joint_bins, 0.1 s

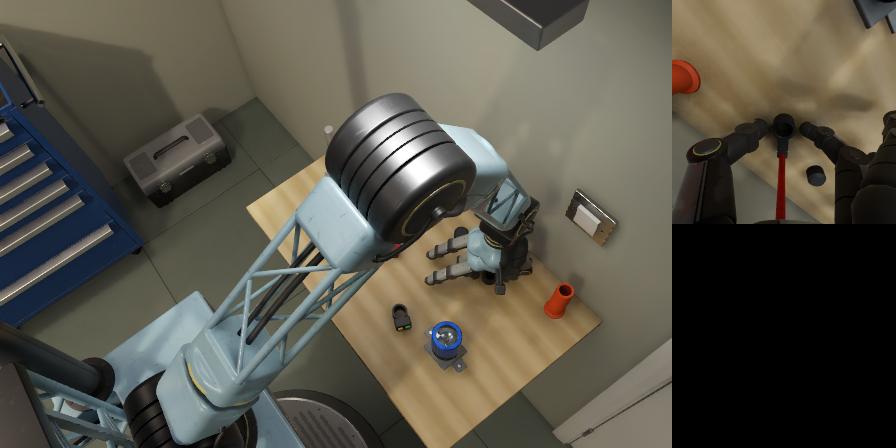R joints 8 44 8 111 -12 26 -127, 677 -23 877, 1 0 -100, -71 71 -1, 42, tips 0 -34 176, 30 124 157, 0 31 178, -30 124 157. Torso joints 574. Camera 238 -302 2019, 20 45 -87, 79 -60 -13

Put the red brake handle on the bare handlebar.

128 128 128 128 128 128 128 51 128 130 128 128 128 128 128 125 128 128 128 128 128
